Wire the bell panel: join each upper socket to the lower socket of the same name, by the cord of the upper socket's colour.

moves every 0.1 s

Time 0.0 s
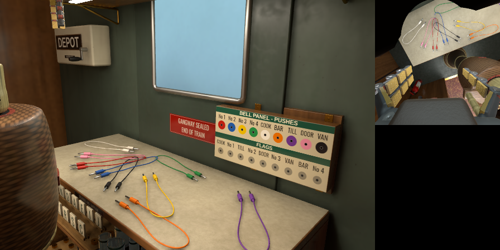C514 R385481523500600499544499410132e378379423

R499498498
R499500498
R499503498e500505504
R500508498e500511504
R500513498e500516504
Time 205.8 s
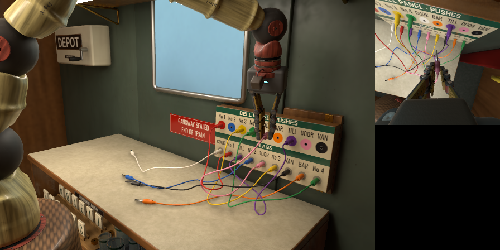C514 R557554440510598518586501448014e448458406

R551516497499522499500
R545518505499516499500
R533517511500510499500
R523514513500506498500
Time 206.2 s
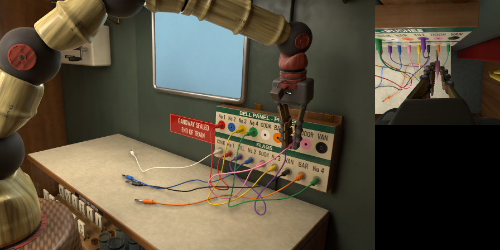C514 R574562442513598515573501432014e463468409

R514509511
R508505509
R504502505
R501501503
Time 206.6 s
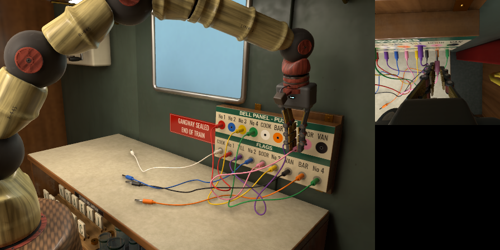C514 R578564445514598514572500431014e467472411

hold
hold
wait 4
R498498501
hold
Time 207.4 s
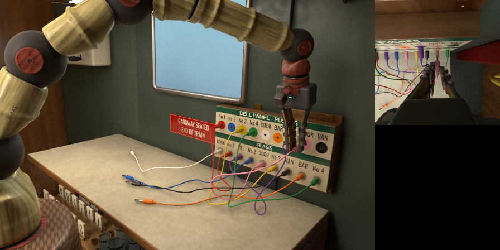C514 R578565445514598515572500431014e467472411

hold
hold
R502499502500500501500
R505499504500501502500
R507499506
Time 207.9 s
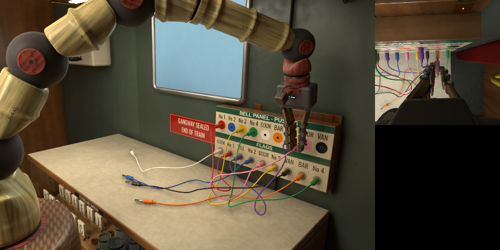C514 R579564446513598514572501431014e469474412

R506499506
R504498505
R503497505500500499500
hold
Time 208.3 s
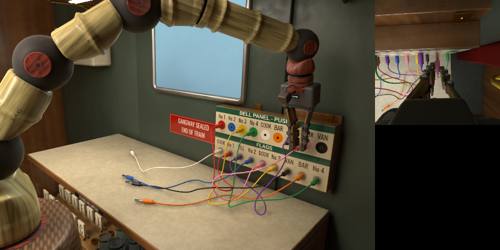C514 R581565449513598514571501430014e471476413

hold
hold
hold
hold
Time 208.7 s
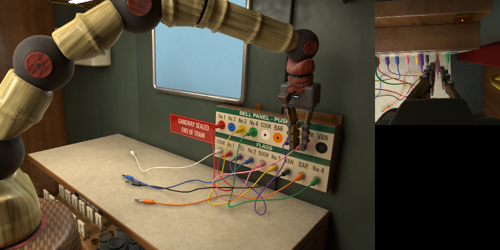C514 R581565449513598514571501430014e471476413

R500498501
R501498503
R504498506
R506497508
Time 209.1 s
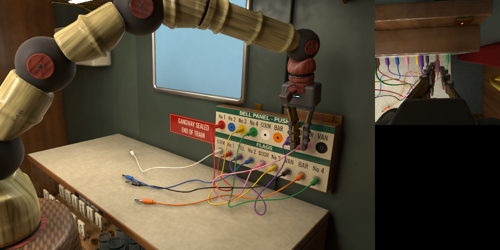C514 R582565450512598514571501430014e472477414

R507498509
R507498509
R508498510
R509498511
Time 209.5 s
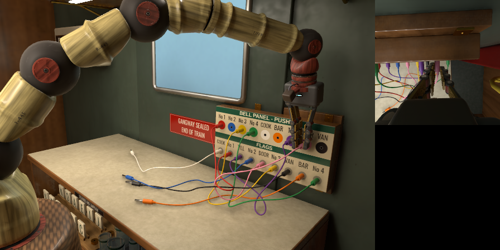C514 R585564452512598513572501430014e475481416

R507498510
R505498507
hold
hold
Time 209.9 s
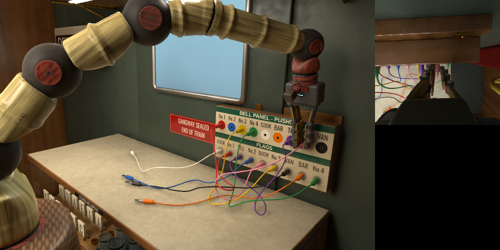C514 R585564453511599513572501430014e477483417

R502498505
R500499502
R498499500
R497499499
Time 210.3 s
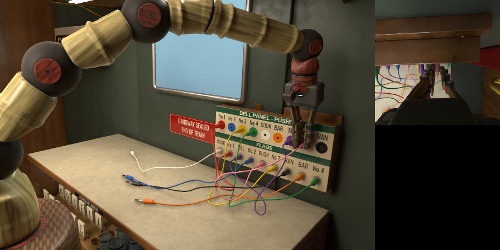C514 R585565453512598513572501430014e476481416

hold
hold
R497498500501500499514
hold
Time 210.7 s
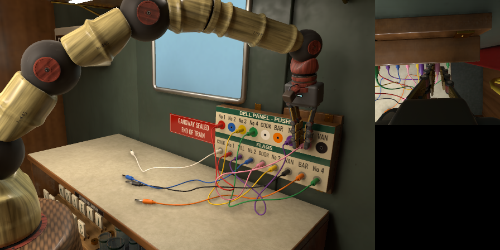C514 R585565453513598514571500430014e475480416

hold
hold
hold
R498498500500500500500
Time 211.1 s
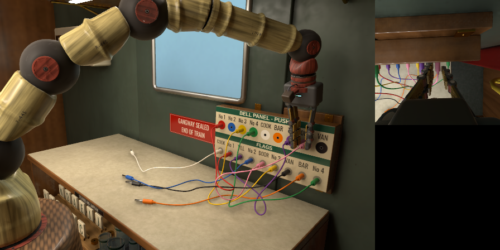C514 R585565453513598514571501430027e474479415

hold
hold
R499498499
R498493497
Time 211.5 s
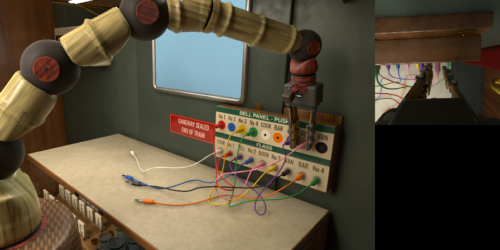C514 R585565453513598514571501430028e474480416

R496487494
R491481491
R485479489500499500500
R474480491501496500500
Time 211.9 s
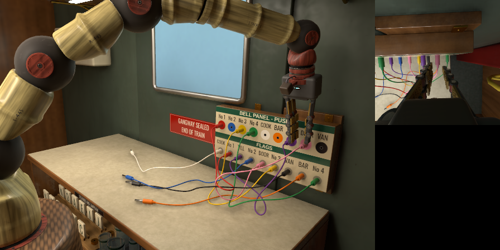C514 R581558449513598514572500431028e471475414

R463482495501492500500
R449488504500486500500
R440494512500482500500
R436501518500479500500
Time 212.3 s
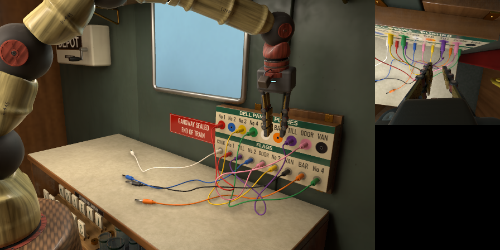C514 R561555451511598518584500446028e456463411

R437505521500479500500
R438508522500478500500
R438510524500478501500
R438511525500478501500
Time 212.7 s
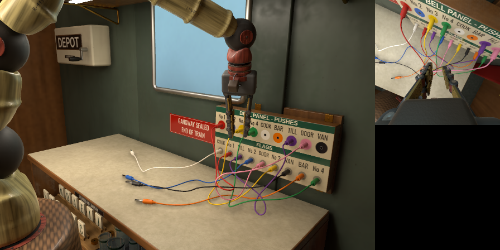C514 R536558460506598520597500474028e440456411

R439513525500478501500
R440514525500478501500
R441515525500478501500
R441516526500478501500
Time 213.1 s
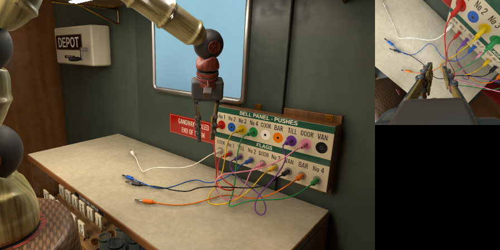C514 R512565471499598520600500504028e429452411

R441517526500478501500
R442518526501478501500
R443519526501479501500
R443520526501479501500
